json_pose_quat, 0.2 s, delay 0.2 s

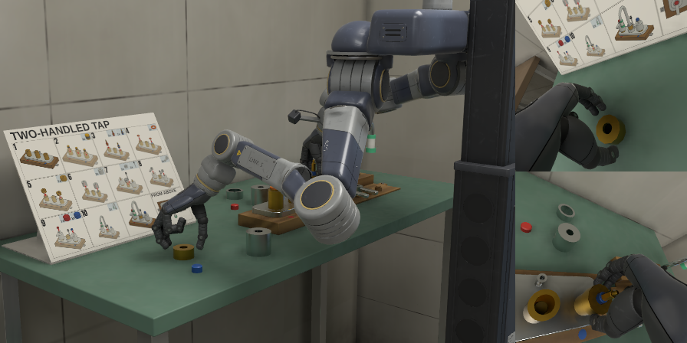R 400 -74 101, 0 0 -100, 85 -52 0, 40, tips 9 19 124, 25 73 126, 7 75 126, -10 43 56, -22 42 51. L 388 399 33, 0 0 -100, -86 -51 0, 57, tips 15 -11 124, 24 -82 125, 6 -83 125, -10 -40 66, -21 -39 59. Base. Camera -678 1372 487, 65 -74 -20, -75 -66 0
{"right": {"position": [0.400, -0.074, 0.101], "rotation": [0.002, 0.873, 0.488, -0.001], "gripper": 0.040, "thumb": [0.009, 0.019, 0.124], "index": [0.025, 0.073, 0.126], "middle": [0.007, 0.075, 0.126], "ring": [-0.010, 0.043, 0.056], "little": [-0.022, 0.042, 0.051]}, "left": {"position": [0.388, 0.399, 0.033], "rotation": [0.001, -0.870, 0.494, 0.002], "gripper": 0.057, "thumb": [0.015, -0.011, 0.124], "index": [0.024, -0.082, 0.125], "middle": [0.006, -0.083, 0.125], "ring": [-0.010, -0.040, 0.066], "little": [-0.021, -0.039, 0.059]}, "base": [0.000, 0.000, 0.000]}

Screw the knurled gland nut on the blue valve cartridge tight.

{"right": {"position": [0.400, -0.074, 0.100], "rotation": [0.000, 0.874, 0.486, -0.002], "gripper": 0.049, "thumb": [0.012, 0.015, 0.124], "index": [0.024, 0.078, 0.126], "middle": [0.007, 0.079, 0.126], "ring": [-0.010, 0.042, 0.060], "little": [-0.022, 0.041, 0.054]}, "left": {"position": [0.387, 0.398, 0.020], "rotation": [0.001, -0.870, 0.494, 0.001], "gripper": 0.041, "thumb": [0.015, -0.019, 0.124], "index": [0.024, -0.074, 0.125], "middle": [0.006, -0.074, 0.125]}}
